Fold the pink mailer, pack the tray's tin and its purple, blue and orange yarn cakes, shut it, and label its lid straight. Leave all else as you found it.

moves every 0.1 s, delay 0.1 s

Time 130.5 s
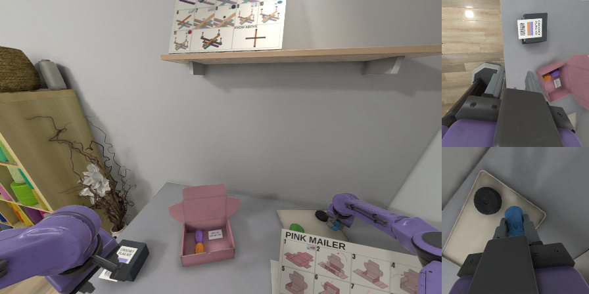C525 R646670380525594524568500427034e617581292 L427607299480596521543489590047e383538226

R489495504500498500500
R470488513500494500500e499497502
R452482520500490500500e497495505
R444479520500489500500e496493506
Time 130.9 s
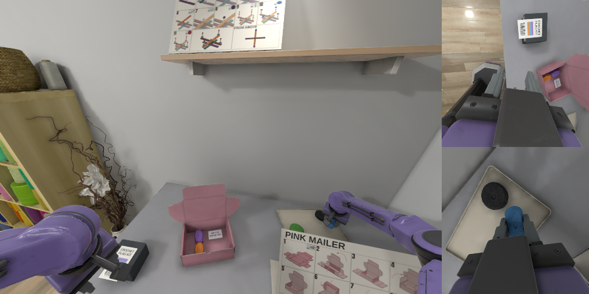C525 R639667383524594525572500430034e616580293 L427607299480596522543489590047e383537226

R442479516500489500500e496493506
R441481512500488500500
R440482508500488500500
R439483504500488500500
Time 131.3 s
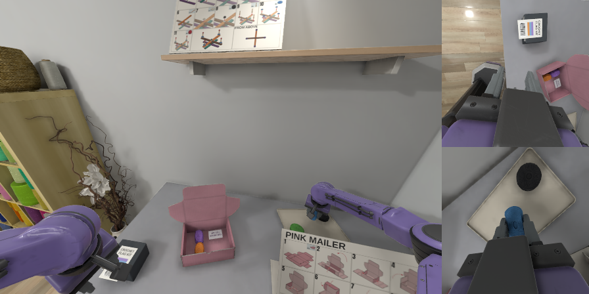C525 R618659389520594528582500442034e615578295 L427607299480596521543489590047e383537226

R439484500500489500500
R438485497500489501500
R438486494499488501500
R439488490499488500500e494494506
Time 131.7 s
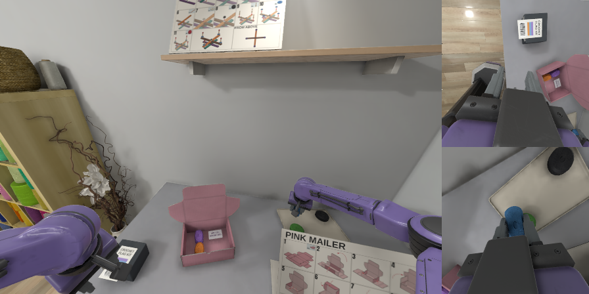C525 R594653388516594531589500455034e613574297 L427607299480596521543489590047e383537226

R439490488500489500500
R439492486500489500500
R439493485500489501500
R439494483499489501500
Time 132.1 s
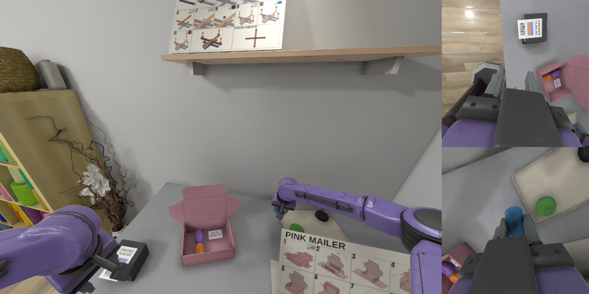C525 R571649384511594533595500469034e610571299 L427607299480596521543489590047e383537226

R440496481500489500500e484491513
R440498480500489500500e483494514
R440500479500489500500
R440500479499489501500
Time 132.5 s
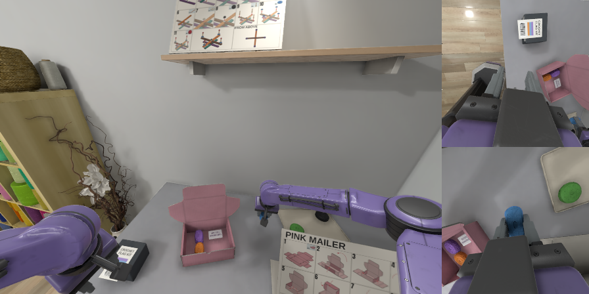C525 R548648377507594534598500482034e604568304 L427607299480596522543489590047e383538226

R440502479499489501500
R441504479500489500500e470495518
R441506478500489500500e468498518
R441507478500489501500e465499517
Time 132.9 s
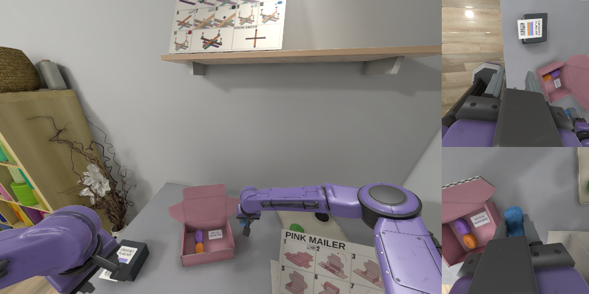C525 R526649369502594534600499497034e594565311 L427607299480596521543489590047e383537226

R441509478500489501500e463499516
R442511479500489501500e458503516
R449520482500491500500e461508514
R462534487500493500500e466516512
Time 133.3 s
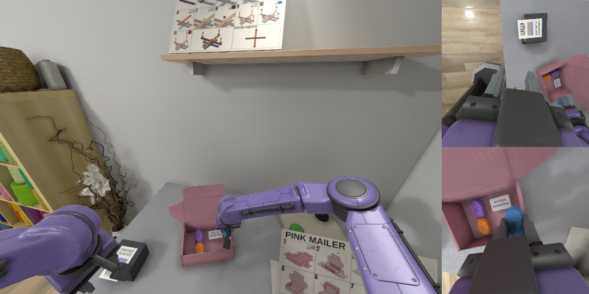C525 R504653361497594534599500511034e579564318 L427607299480596522543489590047e383538226

R478549492e474525510
R491558497500498501500e480531508
R499554500e487529505
R502540501e491523503
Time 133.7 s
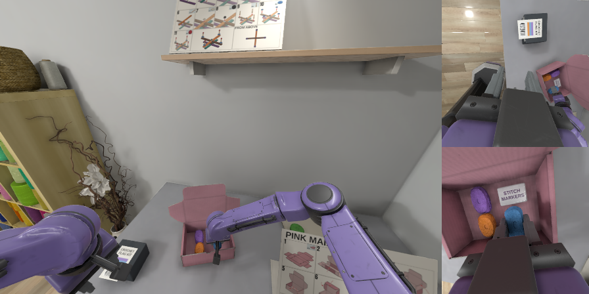C525 R495671358495594534599500516034e568573322 L427607299480596522543489590047e383537226

R502523500e497513501
R501510500
R501503500500500500534
hold
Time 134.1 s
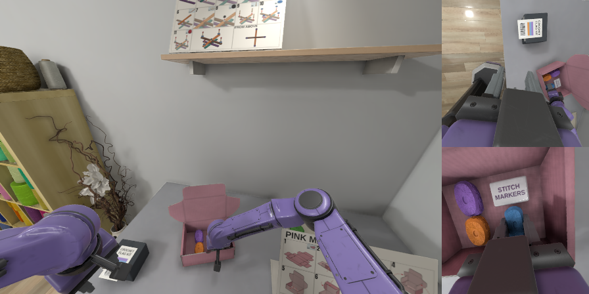C525 R496679358494594534599500516034e565579323 L427607299480596522543489590047e383537226

hold
R500500500
R500491500
R500476500
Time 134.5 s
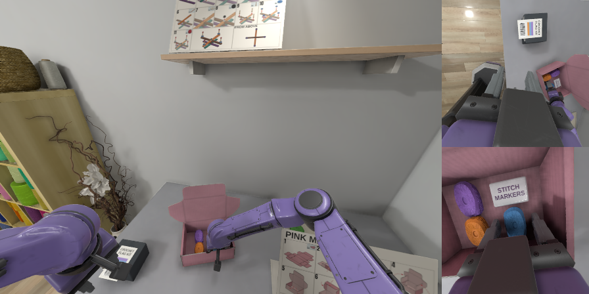C525 R496679358495594534599500516068e565579322 L427607299480596522543489590047e383537226

R500462500e512479497
R500456499e513477496
R500456499e512476495
R500456500e509478495
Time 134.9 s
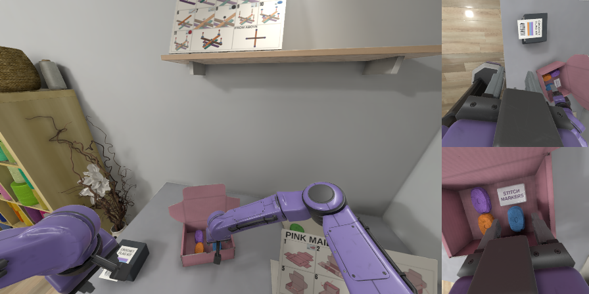C525 R496666358494594534599500516068e568572322 L427607300480596522543489590047e383538226

R500465500
R500480500
hold
hold
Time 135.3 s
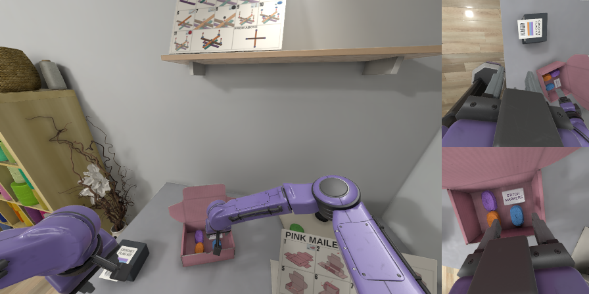C525 R496655358494594534599500516068e571566320 L427607300480596522543489590047e383538227

hold
hold
hold
Le492512504
Le486524508
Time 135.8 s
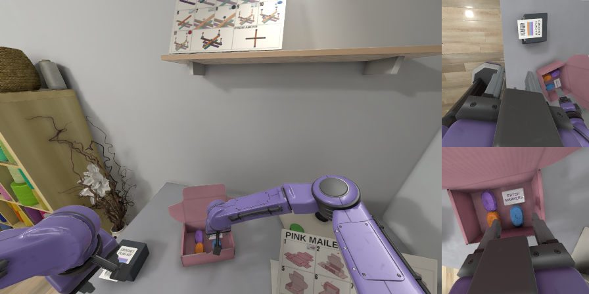C525 R496655358495594534599500516068e571566320 L427607299480596522543489590047e383538226

Le483531511
Le485531511
Le487530511
Le489529510
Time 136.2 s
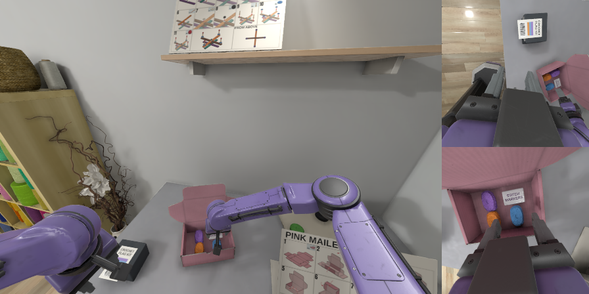C525 R496655358495594534599500516068e571565320 L427607299480596521543489590047e378547230

Le491528510
Le492528510
Le494527510
Le496523509
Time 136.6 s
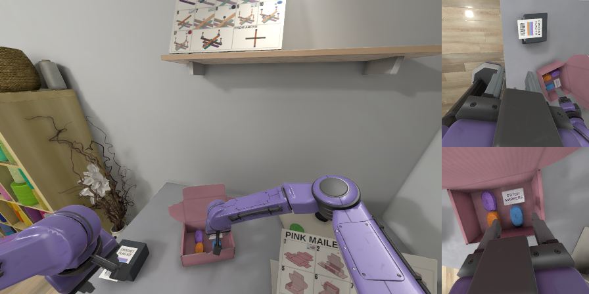C525 R496655358495594534599500516068e571565320 L427607299480596522543489590047e374558233

hold
hold
hold
B500500499
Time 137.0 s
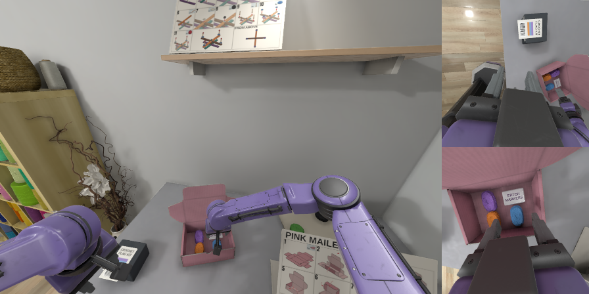C525 R496655358495594534599500516068e571566320 L427607299480596521542489590047e373564236

B500500489
B500500472
R502500501 L501500501 B500500455
B500500449
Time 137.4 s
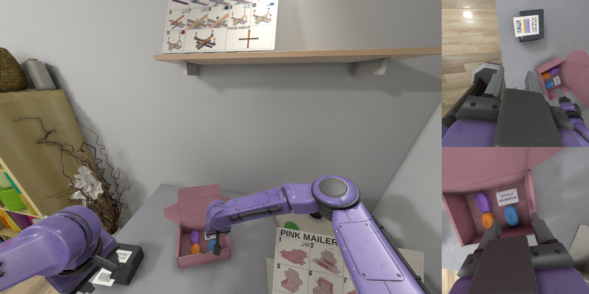C525 R496655358495594534599500516068e570566321 L427607300480596522543488590047e373564234

L503499501 B500500455
B500500471
hold
R496499498 L496501498
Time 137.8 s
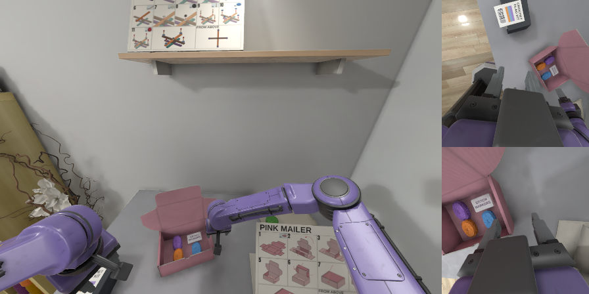C525 R496655358494594534599500516068e570566320 L427607299480596521543489590047e372564235

hold
hold
hold
L502499500
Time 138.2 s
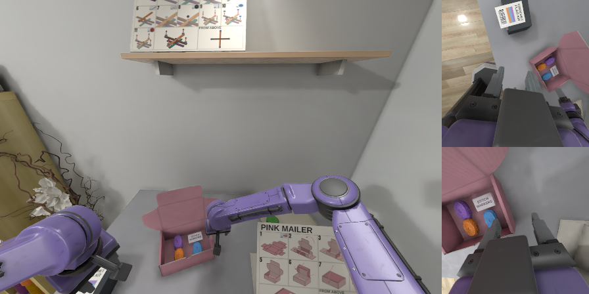C525 R496655358495594534599500516068e572565320 L427607300480596522543489590047e373564236

hold
hold
hold
hold
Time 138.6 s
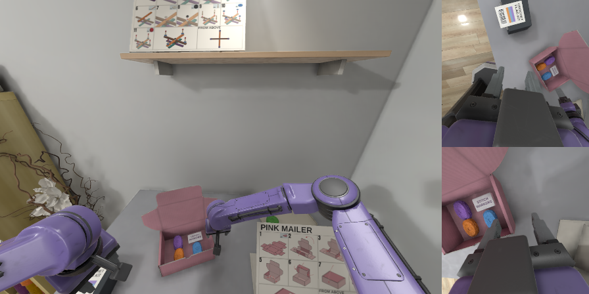C525 R496655358495594534599500516068e571565320 L427607299480596522543489590047e373564236

hold
R494492501501495498500 L499502508502507500500
R487484502502490496500 L498503515504515501500
R482478502502486495500 L496504520506520501500
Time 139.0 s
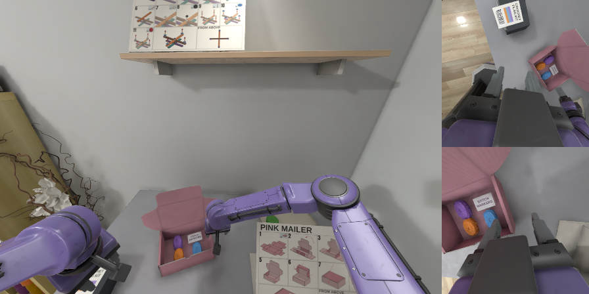C525 R494653358495594534598498520068e570565320 L426608301481595524547488587047e372564235

R483478503502486495500 L496504521506520501500
R484477503502486495500 L495504522506520500500
R485476502502486495500e492493499 L496503522506520500500
R485475502503486494500e491494499 L494503522506520501500
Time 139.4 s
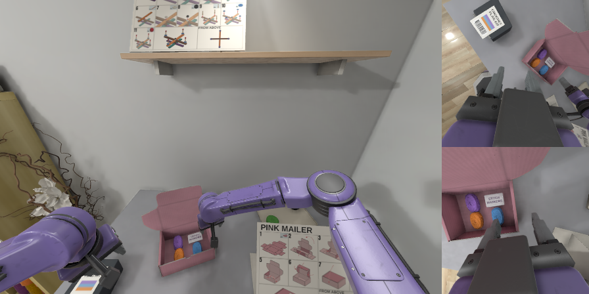C525 R488645359495593536592491537068e567561320 L425609309488593535568482571047e371570234

R485474503503486494500 L494503522506520501500
R485475503503486495500 L493503522506520501500
R486474503502486495497 L492502523506521500497e496514492
R487474502502486495500 L492501523506521500500e497515494
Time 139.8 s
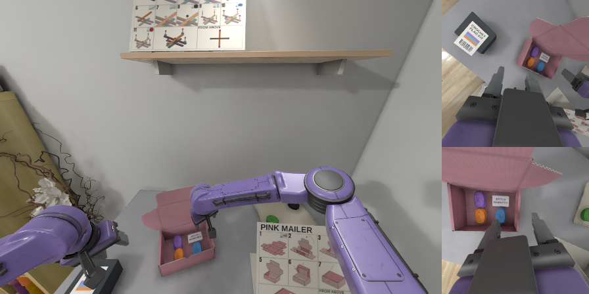C525 R483635360494592538583483553068e563559319 L423610318497590544585479549047e370574232

R487473503502486495500 L492501523507520500500e499511496
R487474504502486495500 L492502522507520501500e499510497
R487474504502486495500 L491502523507520501500e500508499
R487474504503486494500 L492502522506520501500
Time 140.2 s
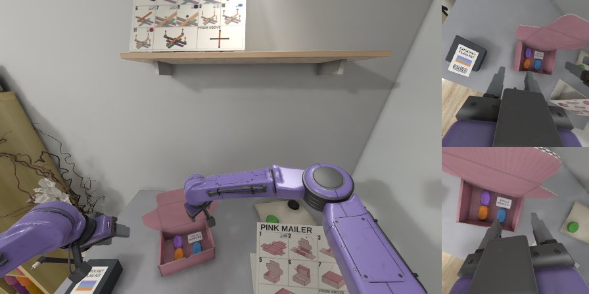C525 R477625361493592539570476567065e560556318 L420611326510586550594476523044e369579230

R487475505503486494500 L492502523506520501500
R488475505503486495500 L493503522506520501500
R487476505502486495500e492498499 L493503522506521501497
R488477506502486495500e491500500 L494502522506521501497
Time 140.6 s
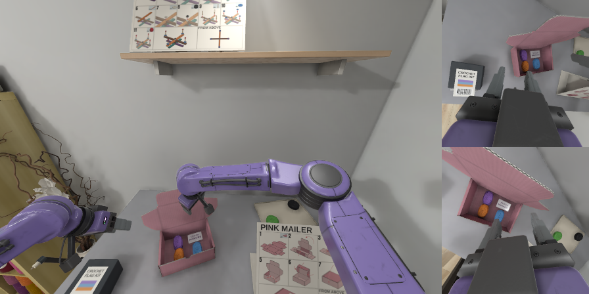C525 R473615363493591541555469578065e557553317 L417612335522583552597476496044e369581231

R487478506502486495497 L494503522506520501500
R487479507503486495500 L494504521506520500500
R487480508503486495500 L495504520506520500500
R487482508503486495500 L496504519506520501500
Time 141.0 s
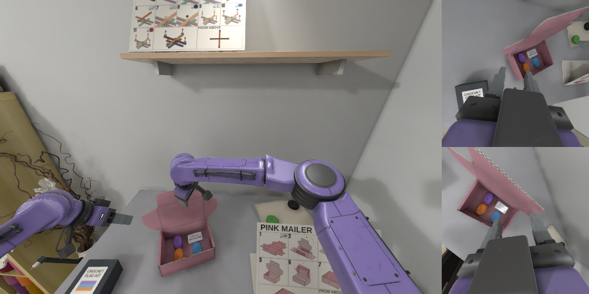C525 R468607365491590542537464585062e553553317 L414613343536579550592478468041e371584236

R486483509503486495500 L497505519507520501500e508512519
R486485510502486495500 L499506519507520501500
R486487511502486495500 L500507519506520501497
R485488512503486495500 L500508518506520501497
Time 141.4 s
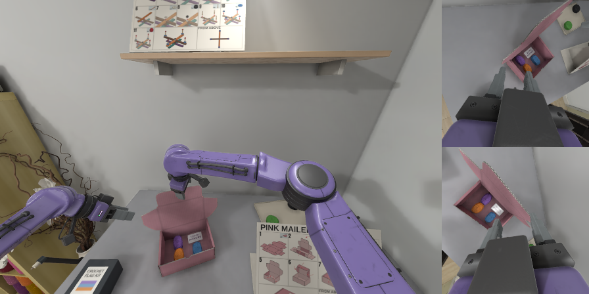C525 R462601369489590543518459589062e548553316 L413616350548575545581483444041e374588243

R485490513503486495500e481508500 L501508517506520501500
R485492514503486495500 L503509516506520501500
R484495515503487495497 L505509515506520501500
R483496516503486495500 L507510515506520501500
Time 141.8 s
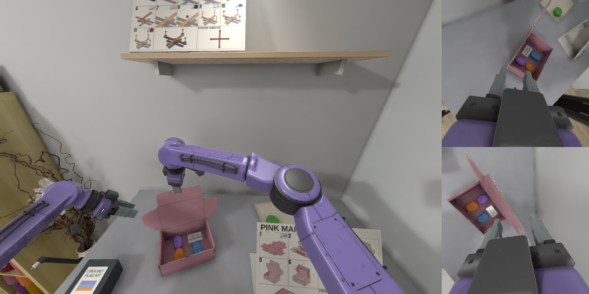C525 R457597374488589544498456590062e541555316 L414619357558573536563488423038e379590253

R482499517503486495500 L508511514506520501500
R481501518503486495500 L510513513506520501500
R482504518503487495500 L511513511506519501500
R487504513502491496500 L508510507504513500500
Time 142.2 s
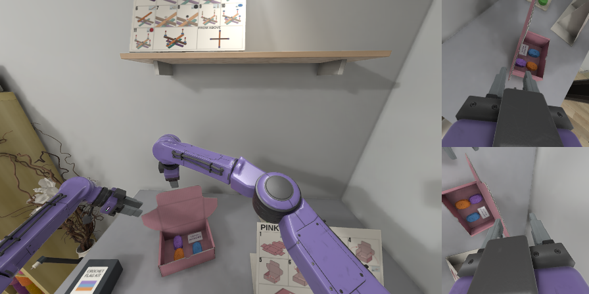C525 R450597380486589544479454586059e531559314 L417623362566571525540495409038e388591264

R493503507501495498500 L505505504502507500500
R498500502501498500500
hold
hold
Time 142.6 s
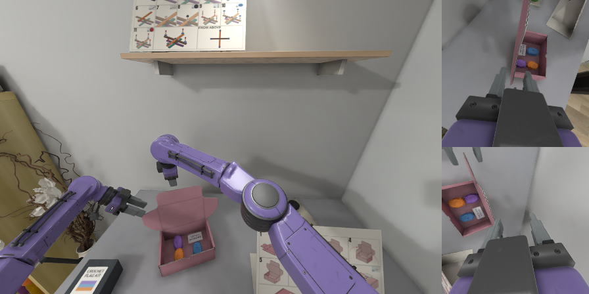C525 R447598383485589544472453584059e523562311 L419625364568570521531498405038e394591269

L500500500500500501497
L499500500
L499500500500500500500
hold
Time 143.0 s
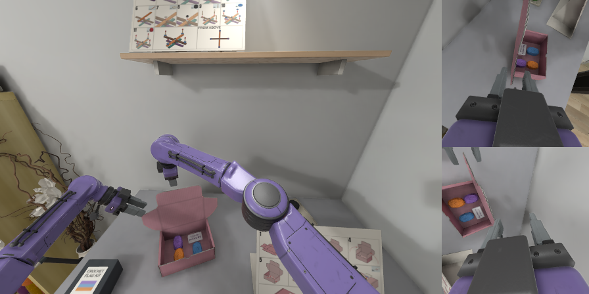C525 R447598383485588544472453584059e524562311 L419625364567571521531498405035e394591269

hold
hold
R499503501 L513513504e506509504
R498506503 L525527509e513515508
R498509505 L534537512499500500500
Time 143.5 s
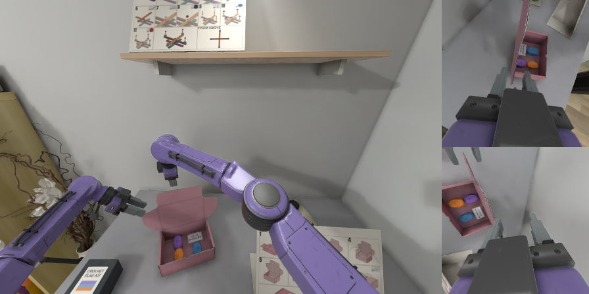C525 R447598383485588544472453584059e524562312 L419626364568571521531498405035e394592270

R499510506 L533535512499501500500
R499509505 L524525508
R498508504 L513512504500500500500
R498508503500501500500 L504504501
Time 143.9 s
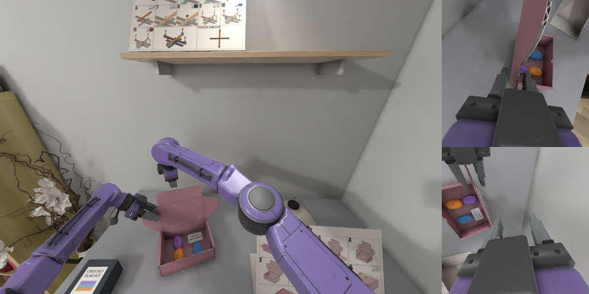C525 R446602385485588544472453584059e521564310 L431639368568571519530497405035e402597274

R498509502 L501501500500500500465
R499507499
R503504494
R506502483e529493514
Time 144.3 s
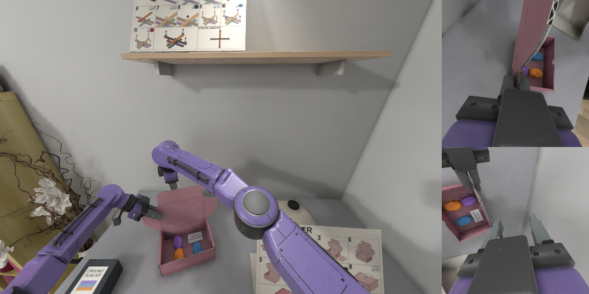C525 R446605386485588544473453584059e520566310 L432640369568571519530497405007e403597275

R509503473
R511510468
R511517469
R509525473499500499500
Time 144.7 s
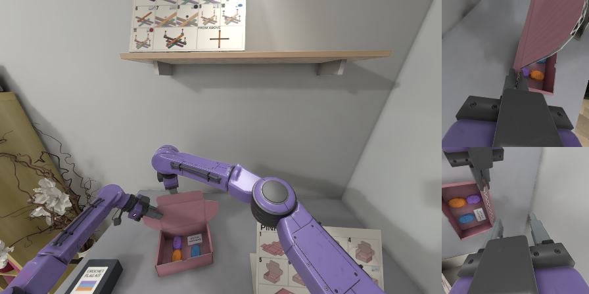C525 R448606378485588545474452584058e531563315 L432640369568571520530498405006e402597274

R507531480498500498500e514507506
R505536487496500498500
R503538495495499498500
R501539502495500498500 L499500500
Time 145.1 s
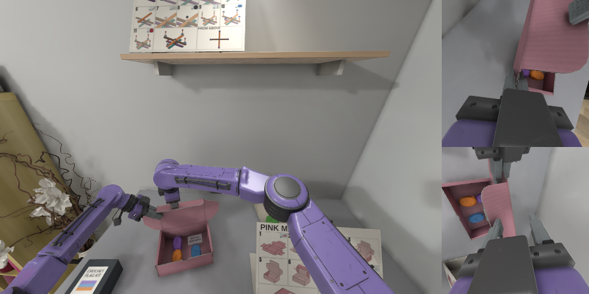C525 R451616369486589543473454585059e538564318 L432640369568571520530498405006e402597275

R499538507496500498500
R497536512496500498500
R495533514496500498500
R496523511e487519497
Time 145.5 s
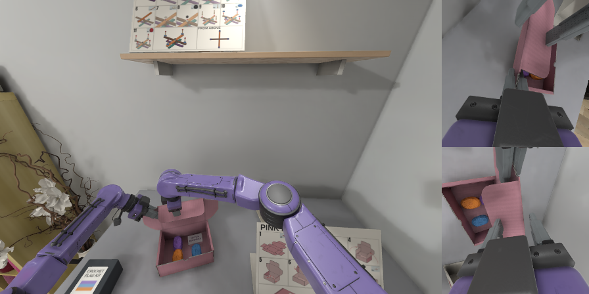C525 R451629371487592538472460587059e535570319 L432640369568571520530497405006e402597274

R498512506
hold
hold
hold
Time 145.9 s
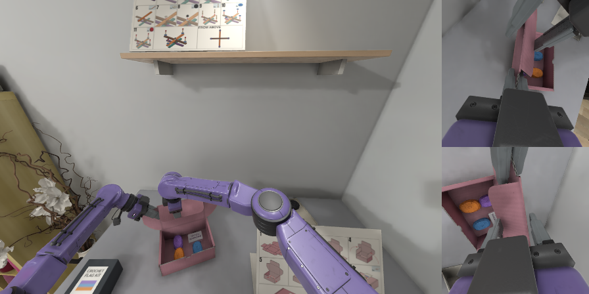C525 R450635373488593535472463589059e532574318 L432640369568571519531497405006e403597274

R499501501500500500481
hold
hold
hold
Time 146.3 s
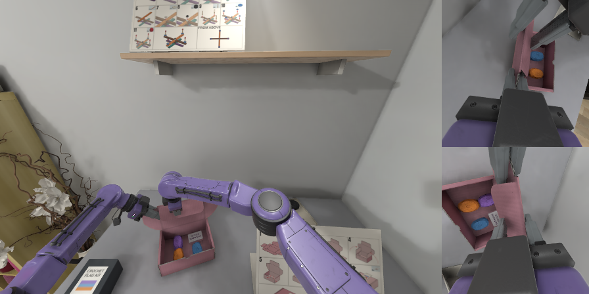C525 R450634374488593535472463589041e531574318 L432640369568571520530497405006e402597274

R500500499500499500514
R501490494502499500500
R503477490503500501500
R504467489504500501503
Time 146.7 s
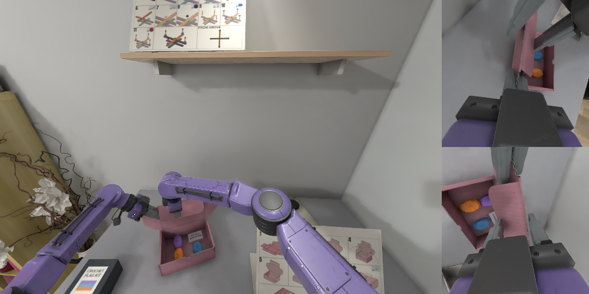C525 R450633373488593536471462588055e532573318 L432640369568571519531497405006e403597274

R504463491503500501500e513479500
R502463494503500501500e509482499
R503465497e508486499
R512478504495499503500
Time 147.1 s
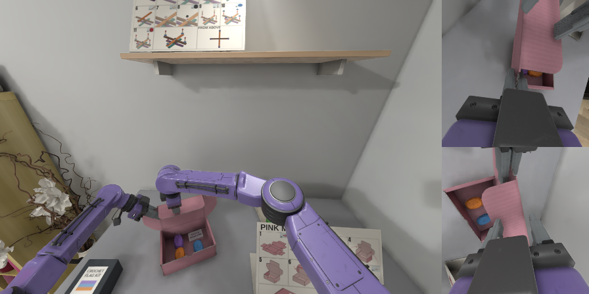C525 R451621369487591540472458586058e537566318 L432640369568571519531497405006e403597275

R524493512487498505500 L500500500500500500534
R532503518482498507500
R534506520481498507500 L500500501
R533506520481498507500 L494499498499500504500
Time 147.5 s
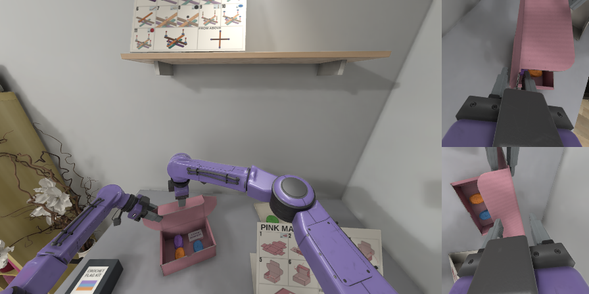C525 R459616372481594528472468591058e544566320 L432640369568571519530497405041e403597275

R532505518481497507500 L487499495497500508500
R532505517481497507500 L483498494496500511500
R534506518482497506500 L483499494496500512500
R539511519485498505500e494517502 L483499495496501512500
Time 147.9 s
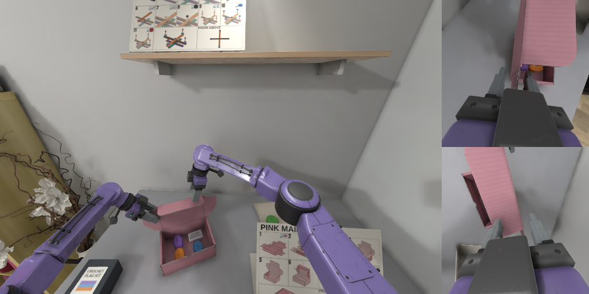C525 R471618379472596503471489595058e549571322 L429640367562577517531496405040e402595274

R544516519488499504500e498518502 L483499495496501512500
R547521518493499502500 L483499495496500512500
R546526515497500501500 L483498494497500512500
R531536508 L483499493496501512500
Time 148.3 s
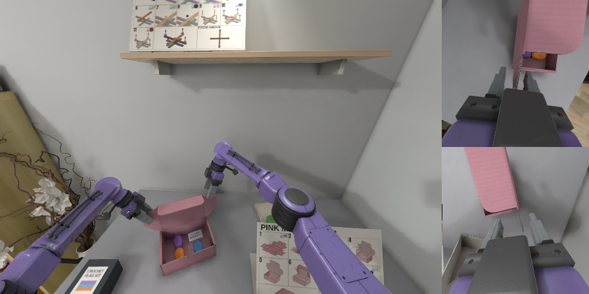C525 R487623387467593486469503595058e548577322 L422639365549586513531497405040e401591274

R514543502 L484498494496501511500
R501535499 L489500497497500508500
R498520499 L493500499499500505500
R497507499
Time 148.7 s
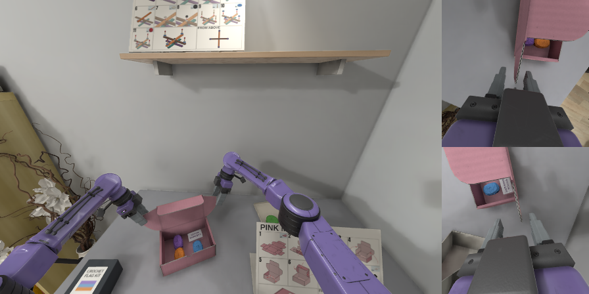C525 R494637389466593486469504595058e553583323 L416639363537593508531496405040e400588275

hold
hold
hold
hold
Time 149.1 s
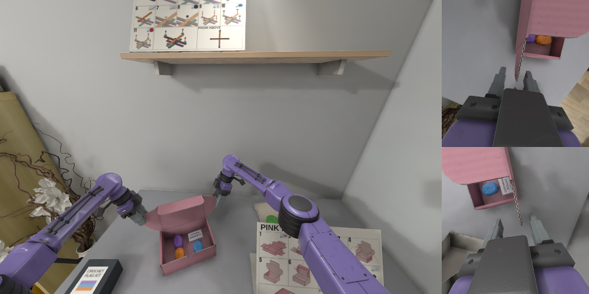C525 R494639388467593486470503595058e553584323 L416639363535593508531497405040e401588275

R498499507501497500500 L499501499e499504498
R497499510501495500500 L499501498500499500500
R497500507500496500500
L499500499
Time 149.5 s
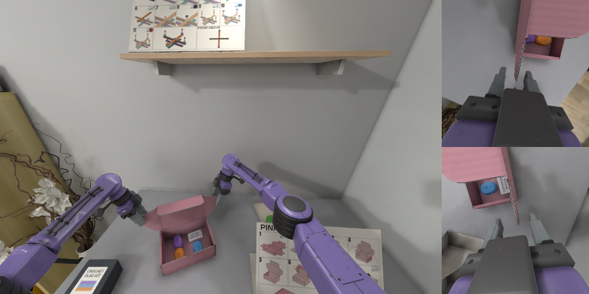C525 R493639390467593486467503594058e546584322 L415639363535593508531497405040e400589274

hold
hold
hold
R499499500500500500460 L500500500500500500460
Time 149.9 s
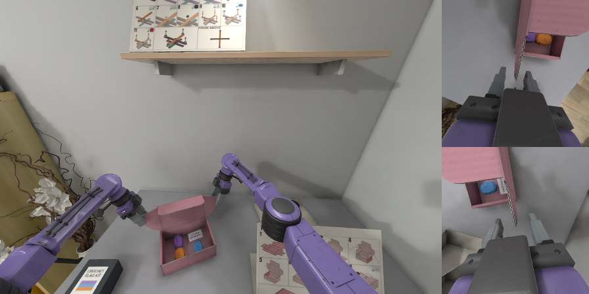C525 R493639391467593485465503594058e541584321 L416639363535593508531497405040e400589274

R499499500500500500460
R499499499500500500460
R500500500500500500480
L500501500500500500500
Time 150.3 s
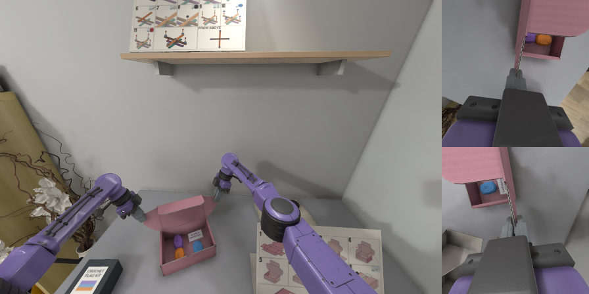C525 R493639391467593485465503594011e541584321 L416639363535593509532497405002e400589274

hold
R500500499500503500500 L500500499500498500500
R502500496500508500500 L501500498500494500500
R504500492500513500500 L503500497500490500500
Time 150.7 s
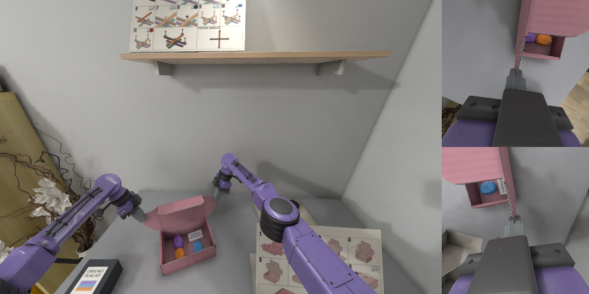C525 R493639391467593485466503594002e541584321 L415639363535593509532497405002e399589274

R505500489500516500500e555499502 L504500496500487500500
R504500487500519500500e547500500 L504500495500485500500
R503500486500521500500e543497497 L505500495499484500500
R502500486500522500500 L505500496499483500500
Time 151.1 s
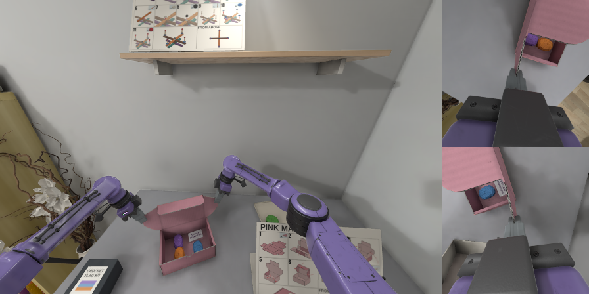C525 R494639388466594493485502599002e561583323 L416639361532594515546498411002e393589270

R502500486499522500500 L506500496499483500500
R501500487499522500500 L507500496499483500500
R500500488500522500500 L507500497500483500500e492500493
R499500488500522500500 L507500498500483500500e494502494
